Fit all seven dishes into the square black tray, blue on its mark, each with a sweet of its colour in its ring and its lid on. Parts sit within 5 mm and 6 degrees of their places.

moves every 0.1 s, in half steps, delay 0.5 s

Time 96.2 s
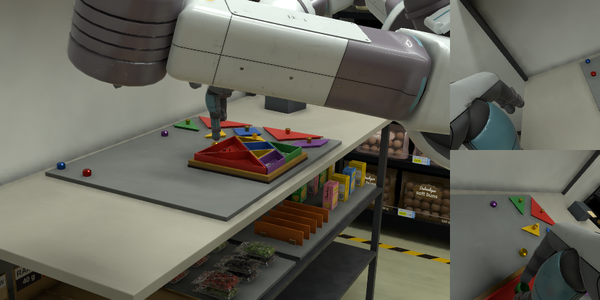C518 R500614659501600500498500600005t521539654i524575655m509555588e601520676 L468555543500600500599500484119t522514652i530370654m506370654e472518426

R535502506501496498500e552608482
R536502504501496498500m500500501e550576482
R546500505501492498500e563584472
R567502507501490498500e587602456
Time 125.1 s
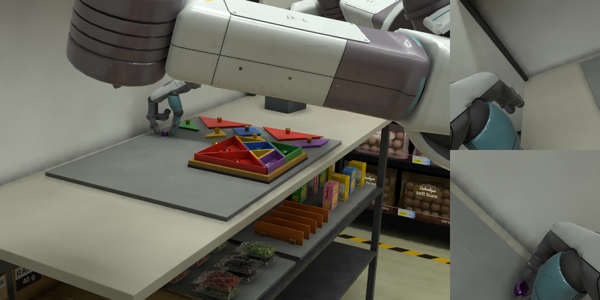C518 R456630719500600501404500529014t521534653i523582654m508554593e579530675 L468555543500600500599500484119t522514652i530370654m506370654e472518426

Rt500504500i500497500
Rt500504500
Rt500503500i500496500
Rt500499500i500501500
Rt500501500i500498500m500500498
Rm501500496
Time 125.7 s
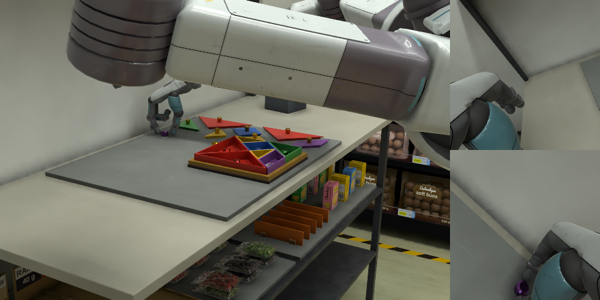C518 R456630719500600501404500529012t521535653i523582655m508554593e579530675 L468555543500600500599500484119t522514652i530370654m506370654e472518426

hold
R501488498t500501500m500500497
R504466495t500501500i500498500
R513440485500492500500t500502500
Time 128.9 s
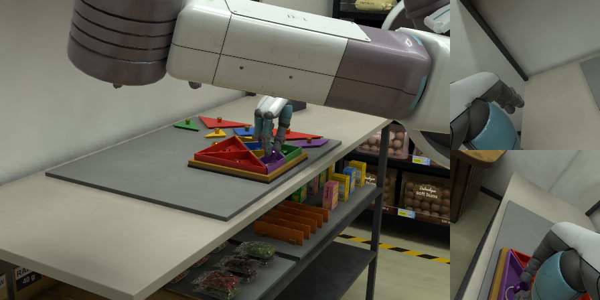C518 R532619639500600500430501429004t521540653i524576655m508554591e659575659 L468555543500600500599500484119t522514652i530370654m506370654e472518426

R500526500
R500520500
R500512500
hold
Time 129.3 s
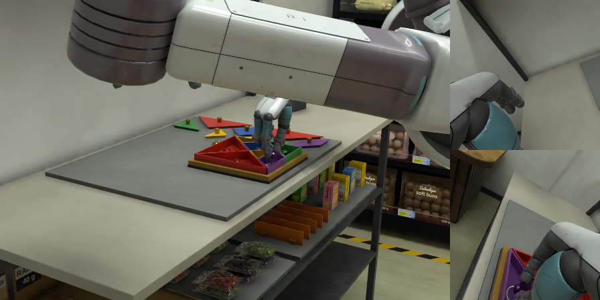C518 R532621639501600500430501429004t521540653i524576655m508554591e659576659 L468555543500600500599500484119t522514652i530370654m506370654e472518426

hold
Rm500500501
hold
Rt500501500
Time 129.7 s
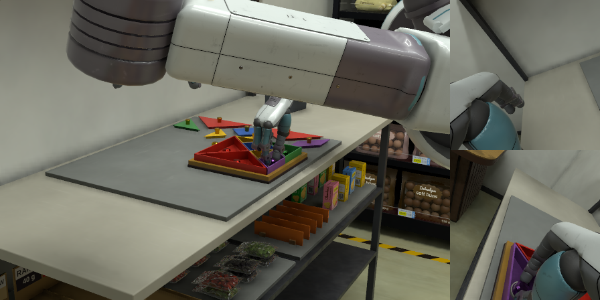C518 R532626640501600500430501429004t521540653i524576655m508554591e659576659 L468555543500600500599500484119t522514652i530370654m506370654e472518426

Rt500498500i500502500
Rt500496500i500504500m500500501
Rt500495500i499505500
hold
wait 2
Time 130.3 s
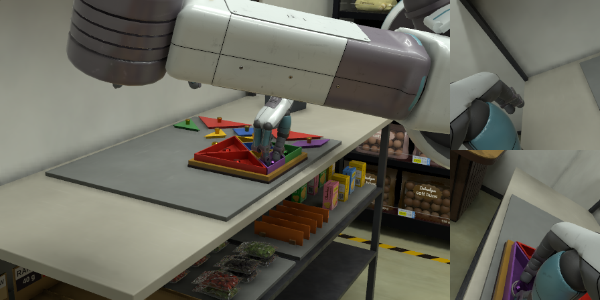C518 R532626640501600500430501429005t521540653i523577655m508554592e659576659 L468555543500600500599500484119t522514652i530370654m506370654e472518426

hold
Ri500501499
hold
hold
hold
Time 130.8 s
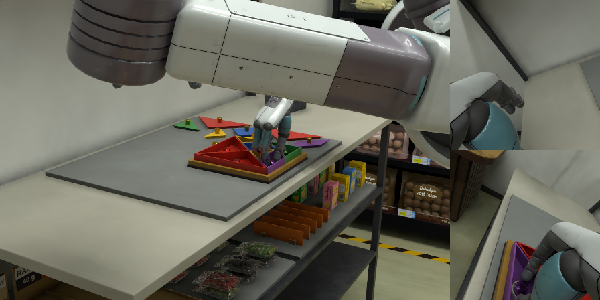C518 R532626640501600500430501429012t521535653i523581654m509554593e659576659 L468555543500600500599500484119t522514652i530370654m506370654e472518426

R499488502
R496464505
R483446523502506501500
R465442547502512501500e469480521
R447458571500516500500i500500501e458468530
R433478588498518499500e446462535
R428494596500520500500e442460534
R427500598500520500500
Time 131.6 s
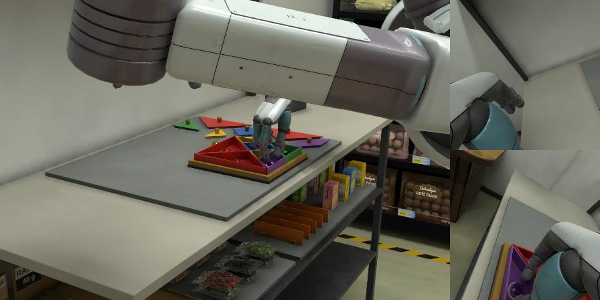C518 R531620641500600500429500429013t521535653i523582654m509554593e658576660 L468555543500600500599500484119t522514652i530370654m506370654e472518426

R428502596502520501500
R427504598503518500500
R429512595503518500500
R432524592502518501500
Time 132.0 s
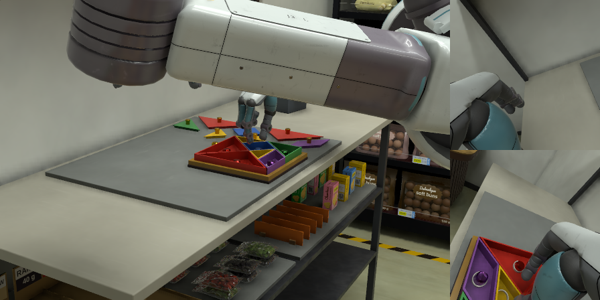C518 R519614657501600500421500439013t521535653i523582655m509554593e648569666 L468555543500600500599500484119t522514652i530370654m506370654e472518426

R441532578503518503500
R455534562503514503500
R472526539503510503500
R490514518502504501500
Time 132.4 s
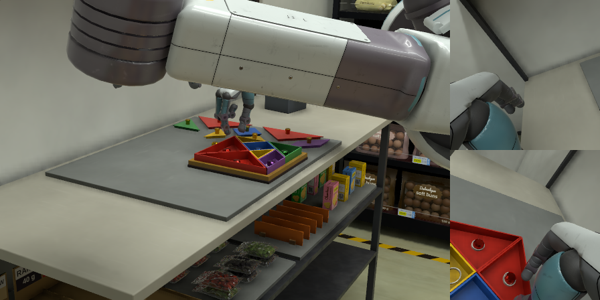C518 R505615677502600500414501449013t521535653i523582655m509554593e635559673 L468555543500600500599500484119t522514652i530370654m506370654e472518426

hold
hold
R500502500
Rt500499500
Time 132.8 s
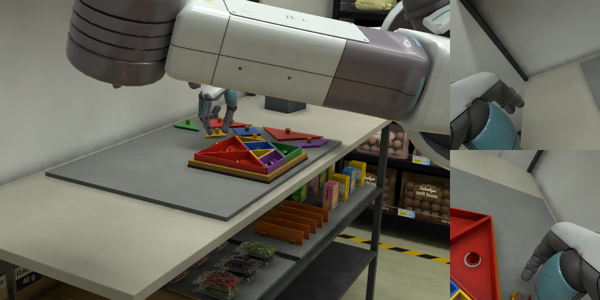C518 R495621690501600500409501458013t521535653i523582655m509554593e625551676 L468555543500600500599500484119t522514652i530370654m506370654e472518426

R498510499i500501500
R498520499
R500530500t500499500
R500534500
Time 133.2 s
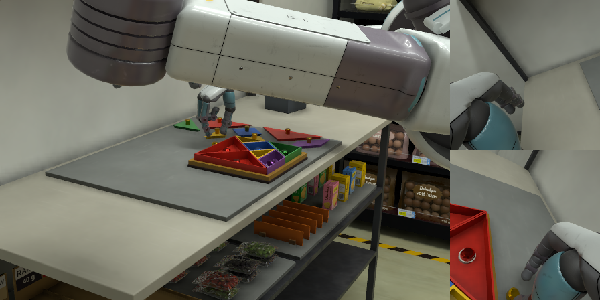C518 R495621691501600501409501458013t521535653i523582655m509554593e624551676 L468555543500600500599500484119t522514652i530370654m506370654e472518426

R500532500
R500526500
R500516500
hold
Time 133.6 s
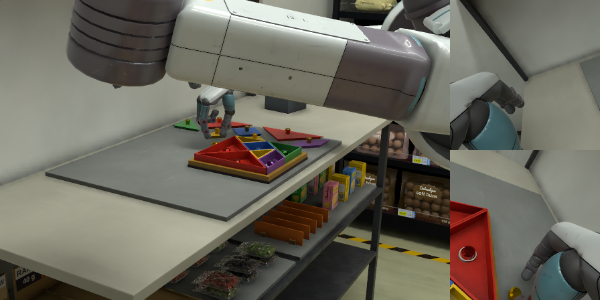C518 R495624690501600501409501458014t521534653i523583655m509554593e624550676 L468555543500600500599500484119t522514652i530370654m506370654e472518426

hold
Rt500505500i500495500
Rt500506500i500494500
Rt500502499i500497499
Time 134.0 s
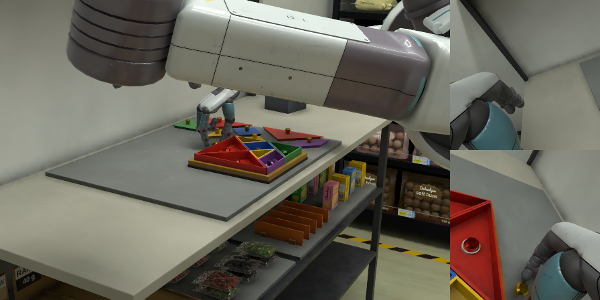C518 R495630690500600501409501458014t521533653i523582655m509554593e623549676 L468555543500600500599500484119t522514652i530370654m506370654e472518426

Rt501503499i501495499m500500498
R502490501t501503499i501496499m500500497
R503472500t500503500m500500497
R509448489500496500500m500500498e518508497
R518432476500490500500m500500498
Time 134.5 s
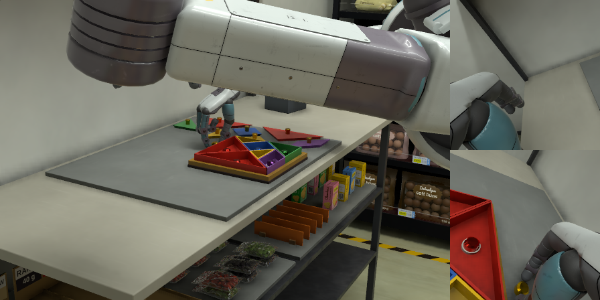C518 R495630690500600501409500458009t521538653i523579656m509554593e623549676 L468555543500600500599500484119t522514652i530370654m506370654e472518426

R534434458501484498500
R549450439500482500500
R561472426500480500500
R566488420498480499500
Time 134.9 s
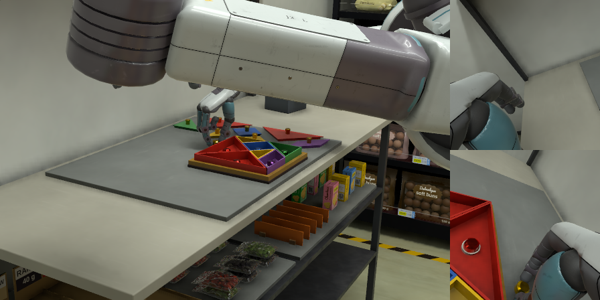C518 R495626690500600501409501458006t521539653i524576655m509555590e625551676 L468555543500600500599500484119t522514652i530370654m506370654e472518426

R566498417498480499500
R566504414498480499500e552538476
R563510417498480499500
R561518423497480497500
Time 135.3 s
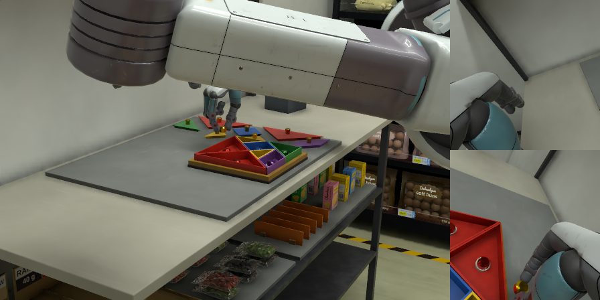C518 R503615681500600501414501449006t521539653i524576655m509555588e634559673 L468555543500600500599500484119t522514652i530370654m506370654e472518426

R551522434497484497500
R541524449498488499500
R526518467498492499500
R511510483
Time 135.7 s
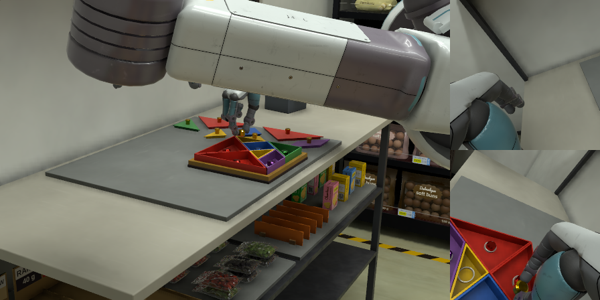C518 R514614666500600502421501439006t521539653i524576655m509555588e643566669 L468555543500600500599500484119t522514652i530370654m506370654e472518426

R502502494498498499500
hold
hold
R500504500
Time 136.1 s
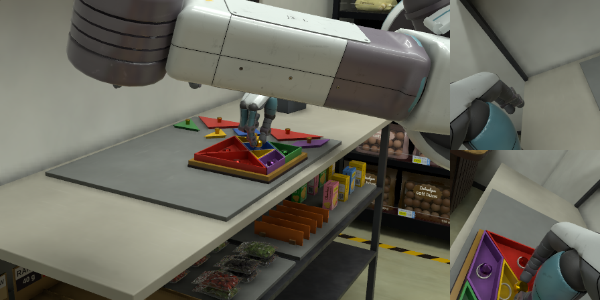C518 R525618652500600501429501430006t521539653i524576655m509555588e652573663 L468555543500600500599500484119t522514652i530370654m506370654e472518426

R502506501
R500508503
R499510502
R500510500
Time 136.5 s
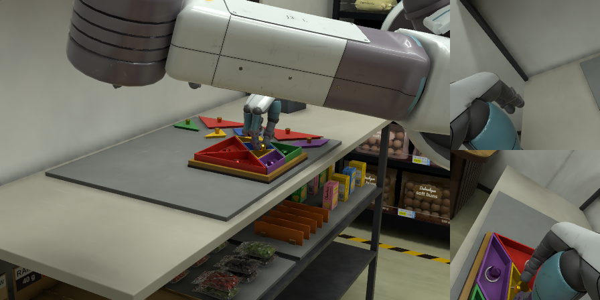C518 R526619651501600501430501429006t521539653i524576655m509555588e652573663 L468555543500600500599500484119t522514652i530370654m506370654e472518426

R500508500
hold
hold
hold
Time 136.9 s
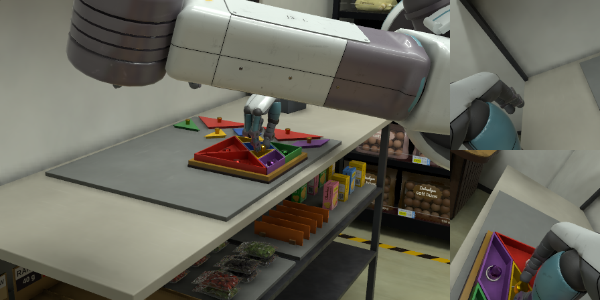C518 R526620651501600501430501429006t521539653i524576655m509555588e652573663 L468555543500600500599500484119t522514652i530370654m506370654e472518426

Ri500499500
Rt500499500i499501500m500500502
Rt500496500i499504500m500500503
Rt500496500i499505500
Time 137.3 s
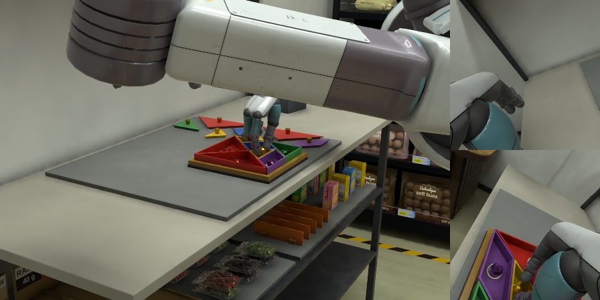C518 R526621651501600501430501429006t521539653i524576655m509555588e652573663 L468555543500600500599500484119t522514652i530370654m506370654e472518426

Rm500500503
hold
R497490503
R495470512500504500500
R484460534500512500500e491486508
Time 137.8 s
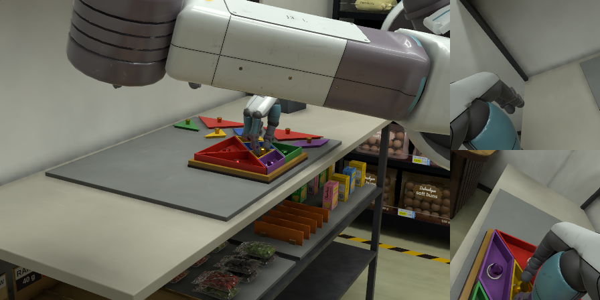C518 R526621651501600501430501429009t521537653i523579655m509554590e652573663 L468555543500600500599500484119t522514652i530370654m506370654e472518426

R471466565500520500500e481482513
R460482590500526500500e472476518
R456494604500530500500
R452500609500532500500
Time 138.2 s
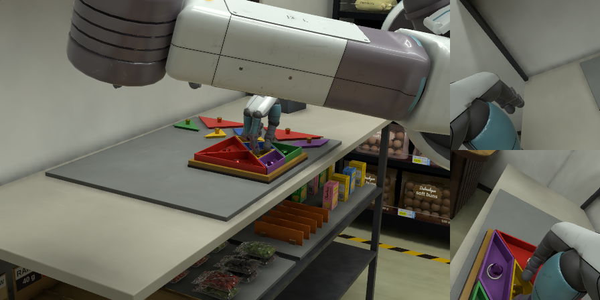C518 R526620651501600501429501429012t521535653i523581655m509554593e652573663 L468555543500600500599500484119t522514652i530370654m506370654e472518426

R451500610502532501500
R452500609502532501500
R452500609502532501500e459462520
R452502609503532500500
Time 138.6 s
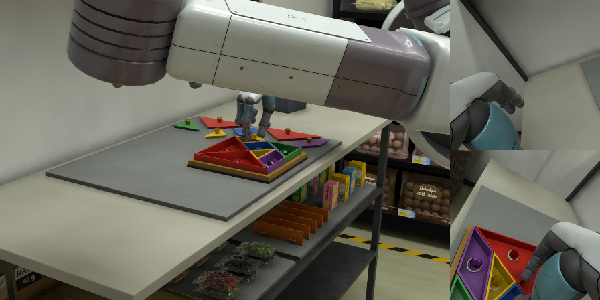C518 R520614665501600500420501440012t521535653i523581655m509554593e647569666 L468555543500600500599500484119t522514652i530370654m506370654e472518426

R452504609504532501500
R453512604504532501500
R454524600502532501500
R460530587502528501500
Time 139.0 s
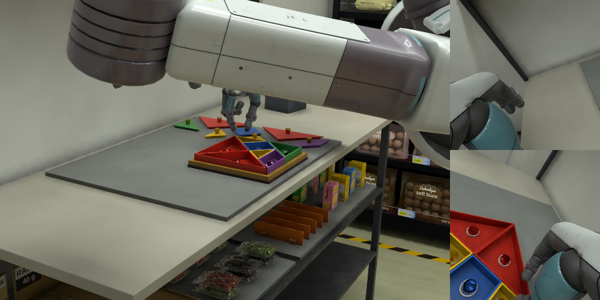C518 R511614687501600499409500459012t521535653i523581655m509554593e639563671 L468555543500600500599500484119t522514652i530370654m506370654e472518426

R470532569504522501500
R482524543504514501500
R493514520
hold
